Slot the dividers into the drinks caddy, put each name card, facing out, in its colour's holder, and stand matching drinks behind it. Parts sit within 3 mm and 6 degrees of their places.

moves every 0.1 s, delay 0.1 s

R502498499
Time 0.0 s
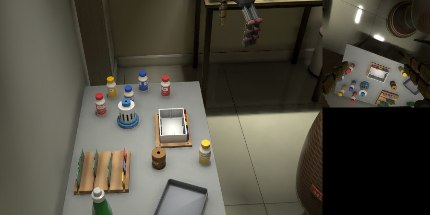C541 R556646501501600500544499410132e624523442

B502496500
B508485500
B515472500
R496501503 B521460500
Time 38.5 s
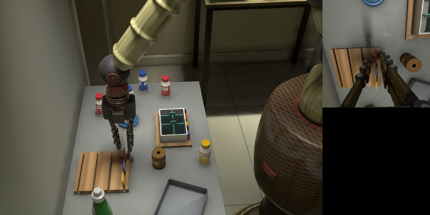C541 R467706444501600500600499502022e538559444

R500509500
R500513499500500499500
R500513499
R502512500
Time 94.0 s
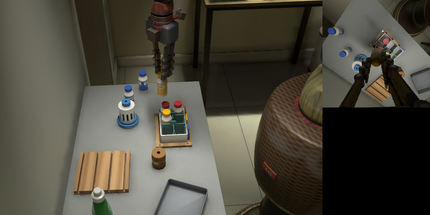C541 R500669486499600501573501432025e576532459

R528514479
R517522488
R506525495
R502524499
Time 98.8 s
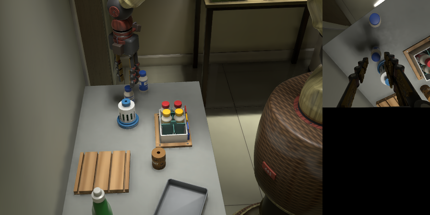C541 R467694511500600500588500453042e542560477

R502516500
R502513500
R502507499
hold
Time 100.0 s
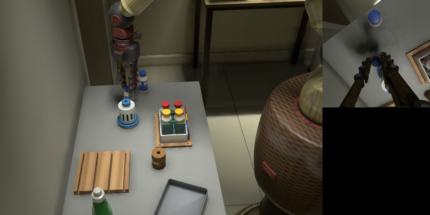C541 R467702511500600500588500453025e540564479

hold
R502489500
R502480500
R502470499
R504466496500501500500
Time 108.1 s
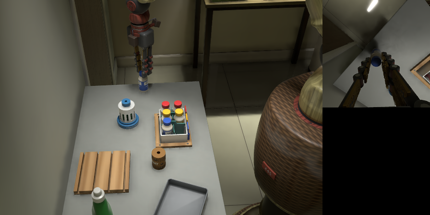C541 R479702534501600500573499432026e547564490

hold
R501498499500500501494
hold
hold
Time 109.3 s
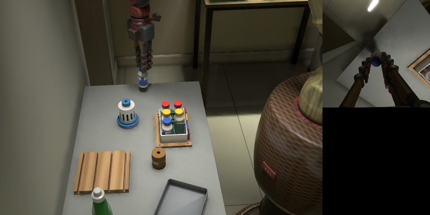C541 R480694534500600500573500432026e549560489

R512471478
R516475470
R518477465
R520481461
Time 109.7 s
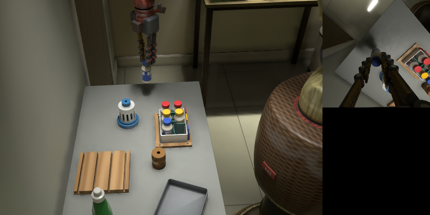C541 R485682523500600501574501432026e556550481

R521483459
R522486457
R523487455499500499500
R524488453
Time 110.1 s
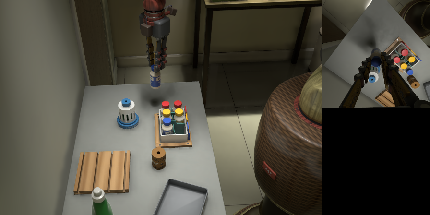C541 R494676505500600501573501432026e566540470

R524488453
R523490455
R522492457
R521494459
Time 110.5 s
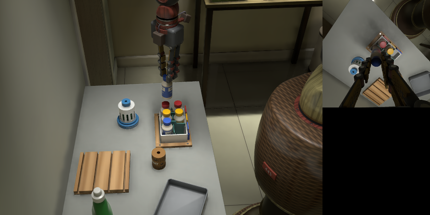C541 R503671485500600501573500432026e576533459

R520497461
R518504465
R515511471
R508518483
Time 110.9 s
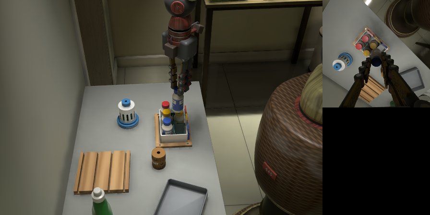C541 R511672469500600501573500432026e584530452

R504523493
R501522499
R500517501
R502508500
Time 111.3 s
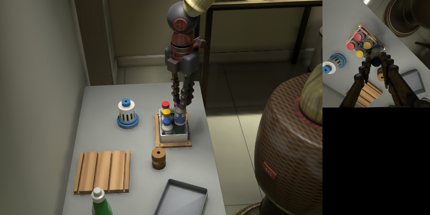C541 R512682466501600500573499432026e579533452

hold
R502497499
hold
R500499500
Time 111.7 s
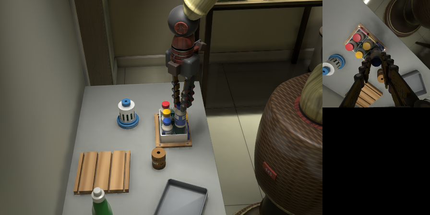C541 R513684466501600500573500432026e578533452

R500504500
R501509500
R502513500
R502515500500500500500
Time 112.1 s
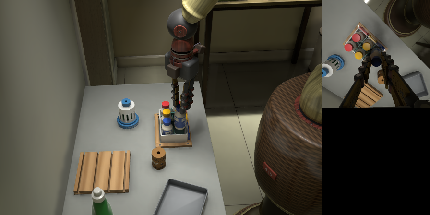C541 R512687466501600500573500432026e576535453

R502518499
R501519499
R501519499
R501516500
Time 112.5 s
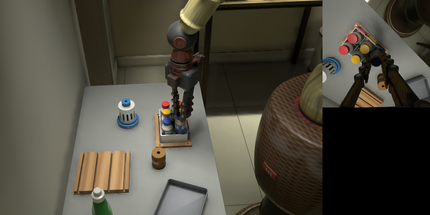C541 R512696466501600500573499432026e570539454

R502512500
R501507500500500500510
R501502499500500500506
hold
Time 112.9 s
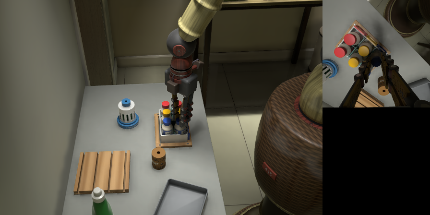C541 R512701466501600500573499432026e566542455

hold
R502500500
hold
R502498500
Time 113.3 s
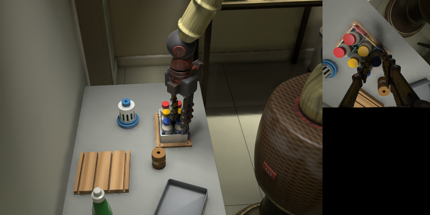C541 R512701466501600500573499432032e565542455

hold
hold
R501492499
R501485499
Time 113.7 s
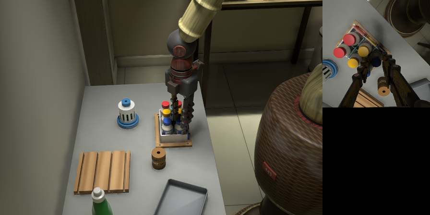C541 R513701466501600500573499432032e565542455

R501476500
R502469500500500500540
R501461500500500500540
R501456499500500500540
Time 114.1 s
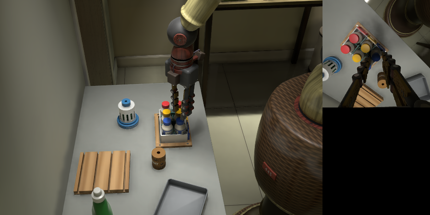C541 R513690466501600500573499432032e572537454

R501455499500500500540
R501458500500500500540
R501468500500500499540
R501480500
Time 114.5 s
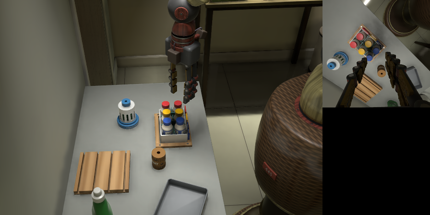C541 R512672466500600500573500432053e585530451

R500491500
R501497500
hold
hold
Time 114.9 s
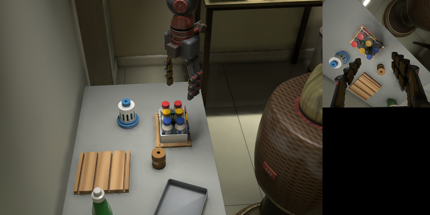C541 R512669466501600500573499432080e587528450

hold
hold
hold
hold
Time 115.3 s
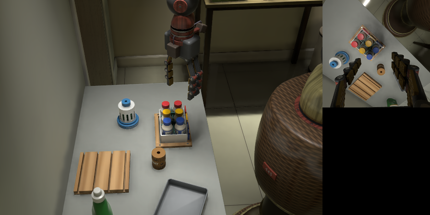C541 R512669466501600500573499432080e587528450

hold
hold
hold
hold
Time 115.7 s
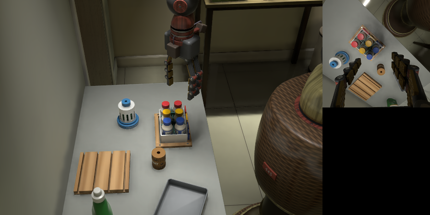C541 R512669466501600500573499432080e587528450

done
